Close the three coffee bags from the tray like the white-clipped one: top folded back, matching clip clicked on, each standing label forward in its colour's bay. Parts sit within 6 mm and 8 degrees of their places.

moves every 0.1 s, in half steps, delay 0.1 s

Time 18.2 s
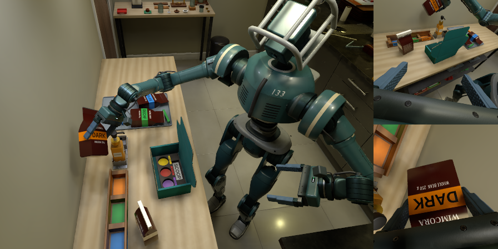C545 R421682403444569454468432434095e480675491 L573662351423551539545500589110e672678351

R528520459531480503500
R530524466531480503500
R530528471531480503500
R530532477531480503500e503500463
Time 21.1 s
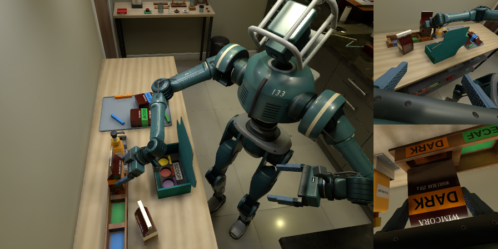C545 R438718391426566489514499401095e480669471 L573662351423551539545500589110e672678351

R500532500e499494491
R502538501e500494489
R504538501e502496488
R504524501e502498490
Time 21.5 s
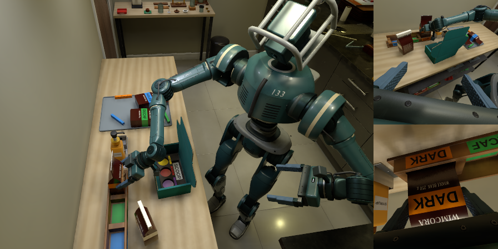C545 R438726391426566489514499401095e480668469 L573662351423551539545500589110e672678351

R502508501
hold
R500496500501498503500
hold
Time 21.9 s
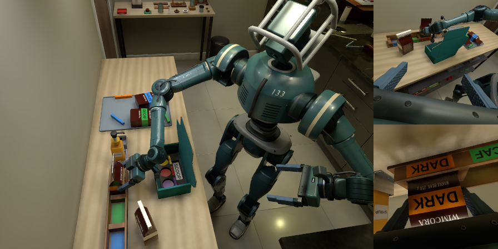C545 R438729391426566489514500401095e480668468 L573662351423551539545500589110e672678351

R500498500
R500500500500500500511
hold
hold
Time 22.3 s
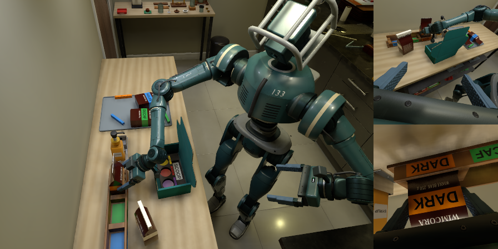C545 R438728391425566489515500401102e480668468 L573662351423551539545500589110e672678351

hold
R504498501
R516486502e495486502
R531472503e490472503
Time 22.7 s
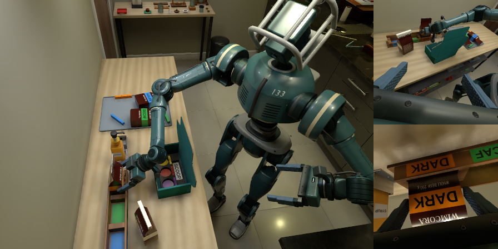C545 R439728391425566489515500401106e480667469 L573662351423551539545500589110e672678351

R540456507500502500500e489470506
R542444507
R526430504
R504420501501500498500
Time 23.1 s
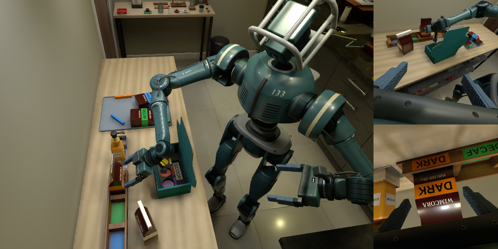C545 R447717393425566489515500401106e477660471 L573662351423551539545500589110e672678351

R492420499
R488428498501502498496
R487440499501502498500
R490454498501500498496
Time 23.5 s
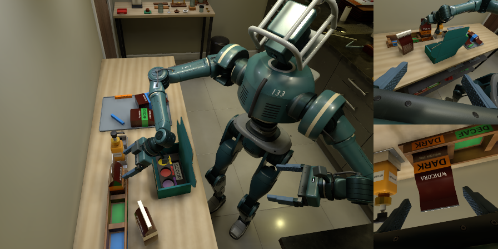C545 R446700392426567489514500401102e476652472 L573662351423551539545500589110e672678351

R494476500
R496492499500500500496
hold
R500502500500500500496
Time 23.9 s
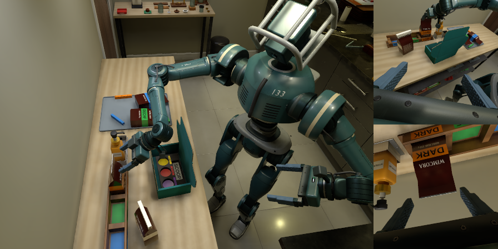C545 R445696392427567489515500401094e475651472 L573662351423551539545500589110e672678351

hold
R502500501500500500496
hold
R500500500500500500496
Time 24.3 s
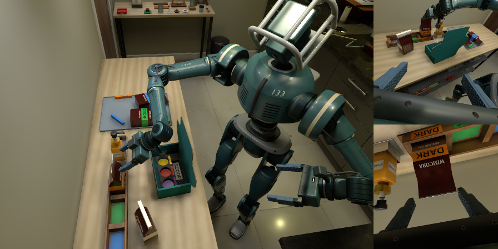C545 R445696392427567489515500401086e475651472 L573662351423551539545500589110e672678351

hold
R500500500500500500496
hold
R500500500500500500496
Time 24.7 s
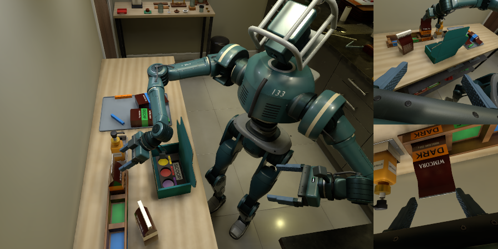C545 R445696392427567489515500401078e475651472 L573662351423551539545500589110e672678351

hold
R500500500500500500496
hold
R496502499500500500496
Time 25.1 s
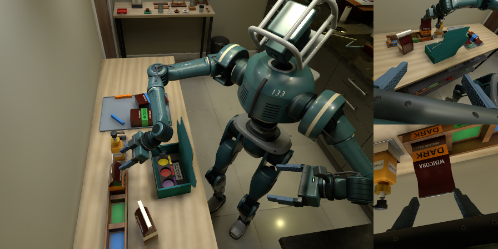C545 R445696392427567489515500401070e475651472 L573662351423551539545500589110e672678351

R478510496
R464516493500502500500
R458514493
R460510493
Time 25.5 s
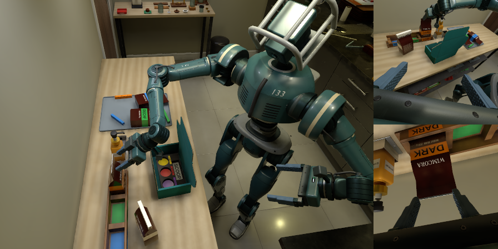C545 R439698391427567490514500401066e476652471 L573662351423551539545500589110e672678351

R465506495499500497500
R469506497500500494500
R474510496501500485500
R480518497502500477500
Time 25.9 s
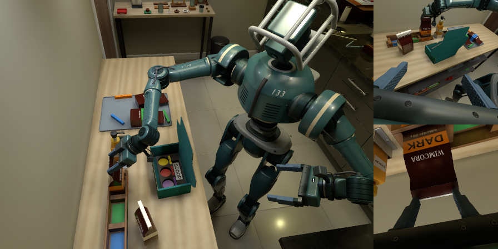C545 R432700390429570490514500401066e476652470 L573662351423551539545500589110e672678351

R488524498504500474500
R496526500504500472500
R502524501503500475500
R506518500503500482500
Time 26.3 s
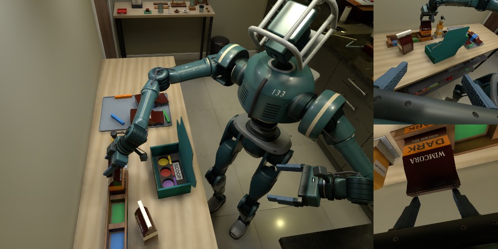C545 R430705390445583492514500401066e477653467 L573662351423551539545500589110e672678351

R504510501502500490500
hold
hold
R504476501
